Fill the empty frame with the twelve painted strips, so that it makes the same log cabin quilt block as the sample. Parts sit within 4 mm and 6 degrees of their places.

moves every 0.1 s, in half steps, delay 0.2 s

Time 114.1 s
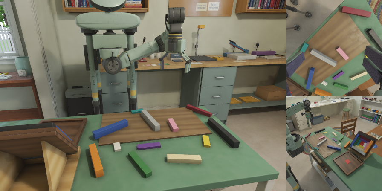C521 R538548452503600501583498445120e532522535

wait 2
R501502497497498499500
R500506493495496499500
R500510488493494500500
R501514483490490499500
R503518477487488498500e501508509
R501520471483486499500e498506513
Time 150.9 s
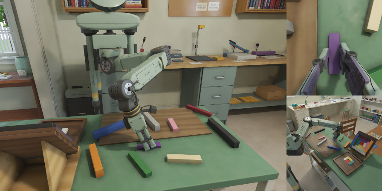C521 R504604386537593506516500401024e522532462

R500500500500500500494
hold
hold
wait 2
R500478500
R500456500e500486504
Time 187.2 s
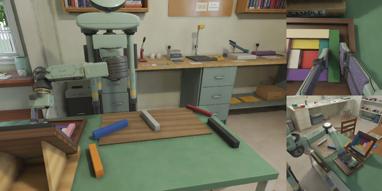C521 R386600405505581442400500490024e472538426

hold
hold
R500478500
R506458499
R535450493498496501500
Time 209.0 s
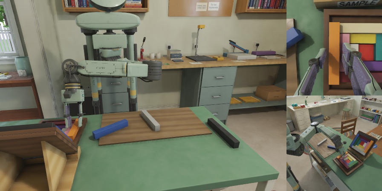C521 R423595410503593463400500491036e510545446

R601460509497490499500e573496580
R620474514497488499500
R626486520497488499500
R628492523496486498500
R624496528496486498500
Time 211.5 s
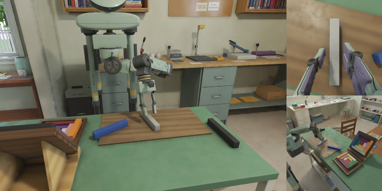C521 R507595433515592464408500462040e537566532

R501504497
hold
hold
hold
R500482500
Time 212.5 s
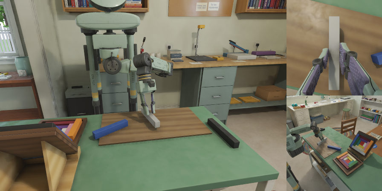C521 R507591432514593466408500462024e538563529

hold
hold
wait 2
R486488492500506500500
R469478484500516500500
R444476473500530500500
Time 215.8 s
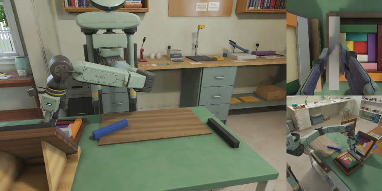C521 R407586386463593496491500600023e501557438

R500530500
R500536500
R499532503
R500528504
R501524502
R500516500
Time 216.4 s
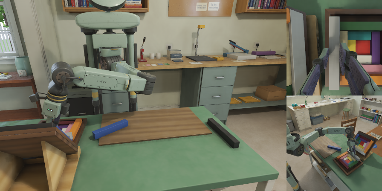C521 R407592387463593496491500600023e501560439

R500512500
hold
hold
R503500501
R503494501
R503488501500500504500
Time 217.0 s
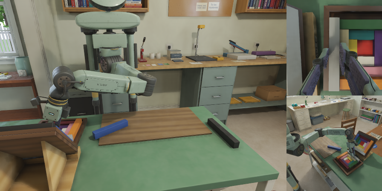C521 R407595387462593496491500600023e502562440

R500486500501500509500
R500490500501500509500
hold
hold
hold
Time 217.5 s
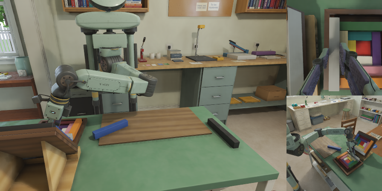C521 R408593387458591497491499600023e503563441

R500504500
R500508500501500502500
R500512500
R500512500
R500512500
R500508500
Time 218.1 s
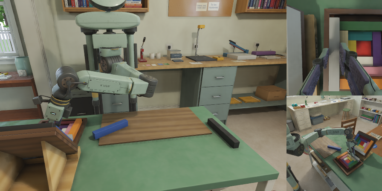C521 R408595387457590497491499600023e503564441

R500504500
hold
hold
R500502500500500500515
R500502500500500500512
hold
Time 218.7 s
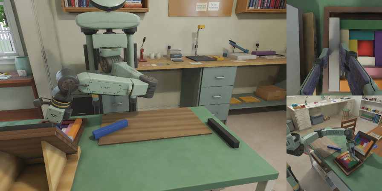C521 R408596387458590497491499600023e503565441

hold
hold
hold
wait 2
R500480500
R504460502500498500500
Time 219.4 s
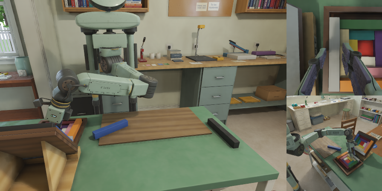C521 R408597387458590497491499600036e503565441

R523444512499492503500
R548442522500486507504
R576452534500480512500e569512561
R593470542498474513500e580528583
R602484549496470512500e584536601
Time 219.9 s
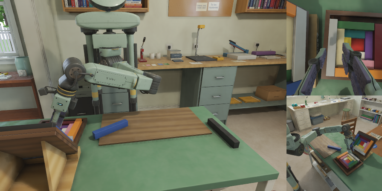C521 R414585390455589493484499599037e508561444

R602490549497470511500
R607498550498470508500
R606502548498470508500
R604508549497470507500
R603514548498470504500
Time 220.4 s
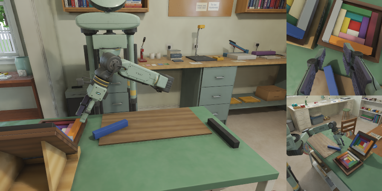C521 R440582402450584478459500591040e527569470

R593520542501474502500
R577522535501478502500
R553524526500486500500
R533522515501492497500
R515516505502496499500
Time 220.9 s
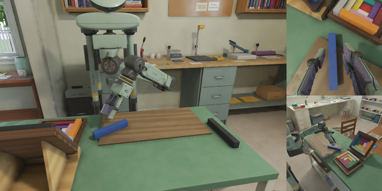C521 R463586413454581464439500579040e535579499

hold
R500500500
hold
R500502500
R499514498e495512499
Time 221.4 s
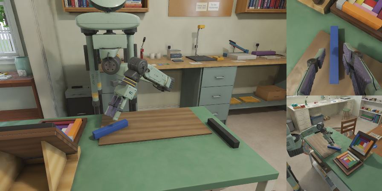C521 R466588415455582464437500577040e535581505

R495528496e491522501
R493538497e489528504
R493540497
R496532498
R496524498500500500480
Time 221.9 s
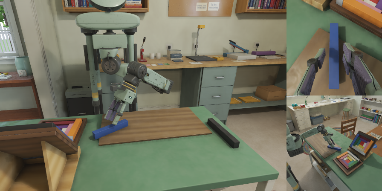C521 R465594414455582464437500577040e534585505

R498512497
hold
R499502498
hold
hold
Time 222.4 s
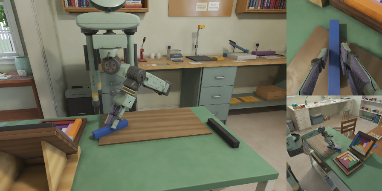C521 R464598414455582464437500577024e532588506

R500482500
R500464500500500500494
R500448500
R500448500
R500464500500500500500
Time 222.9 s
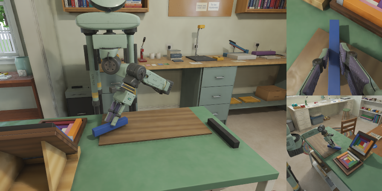C521 R464594414455582464437500577024e533586505

hold
hold
hold
hold
R486488499500496500500
R467478496500490500500
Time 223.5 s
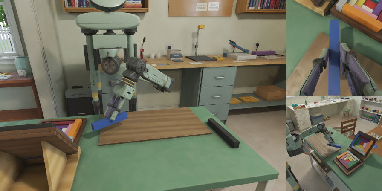C521 R464588413455582464437500577023e535581502

R440474494499480498500
R416476492500472500500
R396480490500466500500e491452407
R386486489498462501500e474444383
R384492490498462501500e457440370
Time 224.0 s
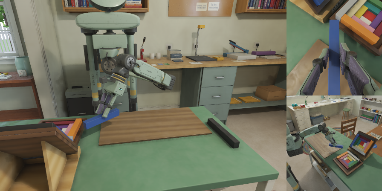C521 R453583412461582459427500569023e535574493

R384494490498462501500
R383496488501462502500
R383498488499462503500
R382500489498460501500
R382502489498460501500
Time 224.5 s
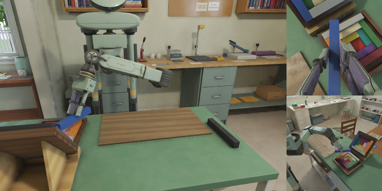C521 R424581409477582448409500541023e522558459

R380506490500460500500e343436398
R384510490500462500500e346416427
R400512492500466500500e363416454
R417516494499472503500e387436475
R441520496499482503500e421456489
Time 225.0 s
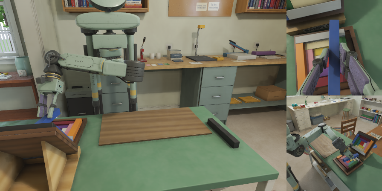C521 R394583406497582443400501507023e485540430

R465520496501488502500e450478495
R486512499
R497506499
hold
hold
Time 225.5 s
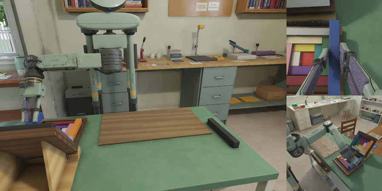C521 R380587405505582443400500491023e466531427

R500514500
R500530500
R501534502
R503528501
R503520501
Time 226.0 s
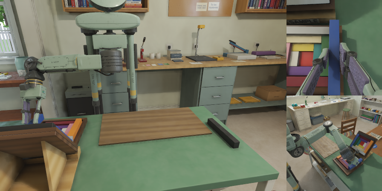C521 R380590405505582443400500491023e466532426

R503516501
R503514501
R502514499
R502512499
R500510500
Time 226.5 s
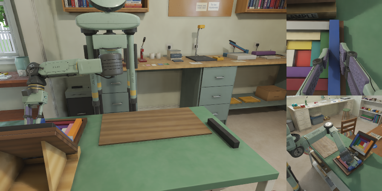C521 R380595405505582443400500491023e466535426

R500506500
hold
hold
R500502500500500500514
R500502500500500500512
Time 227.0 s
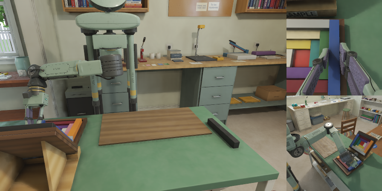C521 R380597405505582443400500491023e466536425

hold
hold
hold
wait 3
R500478500
R506458499
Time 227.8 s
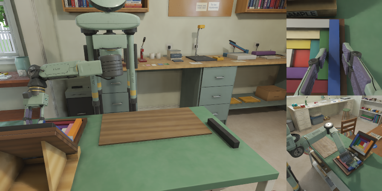C521 R380598405505582443400500491036e466536425

R540450497
R577458496499498498504
R605470493497498499500
R619480492
R629486493
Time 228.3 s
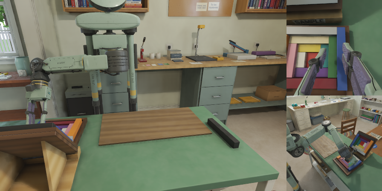C521 R388589405505582443400500490036e474531428

R627490494500498500500
R628492496499496498500
R626494497
R626494497499498498500
R628496496499496498500
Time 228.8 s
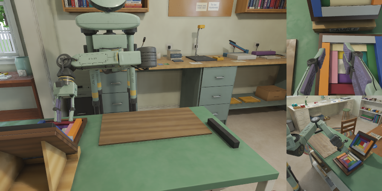C521 R420585403506581441401500489040e506531446

R625496498
R627498498
R625498502498498501500
R627498501
R629498502
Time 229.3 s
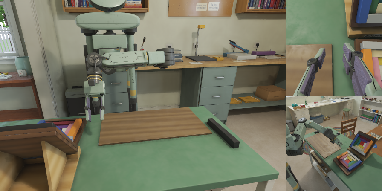C521 R453584403508580441401500488040e531536475

R629500502499498498500
R626502504499496498500
R626502504
R627500506
R625502507500498500500
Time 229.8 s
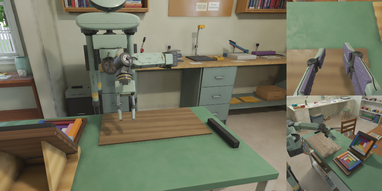C521 R485584403508580440401500486040e540544507

R627502506
R628504507499496498500
R629502509
R625504509
R626504508497498499500
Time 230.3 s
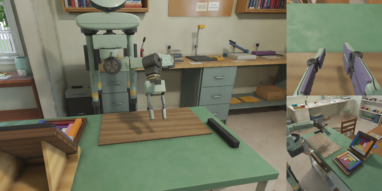C521 R518584405510580440401500484040e539550527

R625506509
R626506511500496500500
R626508511
R624508512
R622510513499498498500
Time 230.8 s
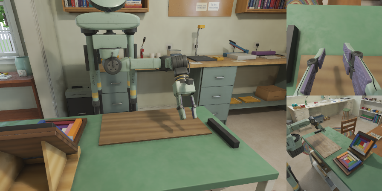C521 R551586408510579440402499483040e538555533

R613512514
R595514511499496498500
R564514506
R544514507
R520508502
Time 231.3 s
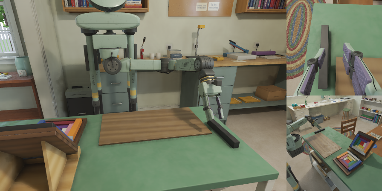C521 R580588411511579440402499481040e539558530

hold
R499500498
hold
R500504500
R501514497503500501500
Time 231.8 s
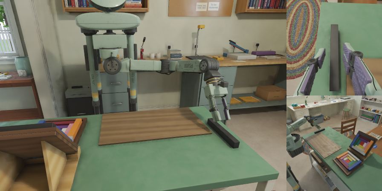C521 R586590412512579440402500480040e539559528

R501528495
R500538493503500501500
R500542493503500501500
R501534495504500500500
R501524497503500501480
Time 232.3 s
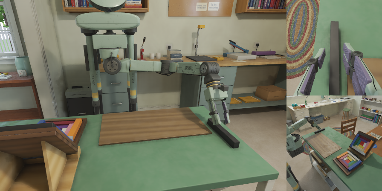C521 R586595411512580441402500480040e539560527

R501512497
hold
hold
hold
hold
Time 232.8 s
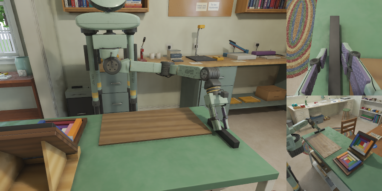C521 R586601410511581442402500481029e539562525

R499478498
R499456498500500500494
R500438500
R500438500
R500460500
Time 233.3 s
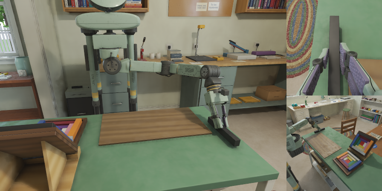C521 R586597410511581442402500480024e539560525

hold
hold
hold
hold
hold
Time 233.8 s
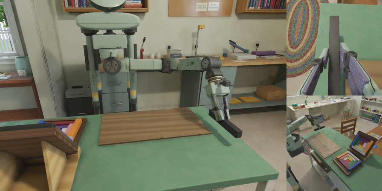C521 R586588410511581442402500481024e540556524

R482490501500504500500
R461482505500510500500
R430478507502518499500
R406482510500526500500
R388486511500530500500
R380488514501532502500
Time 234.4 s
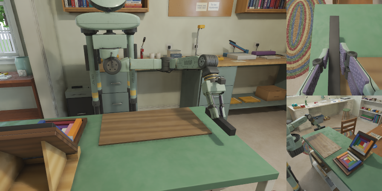C521 R579586410508581442401500487024e539555527

R371490514501534502500
R373492513501534502500
R368494514499536503500
R370494513499534503500
R371496514501534502500
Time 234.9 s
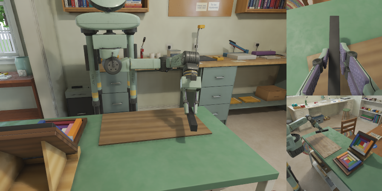C521 R548583414492581442401501514024e538556535

R370496513501536502500
R373498513501534502500
R373498513501534502500
R373498513501534502500
R371498514499534503500
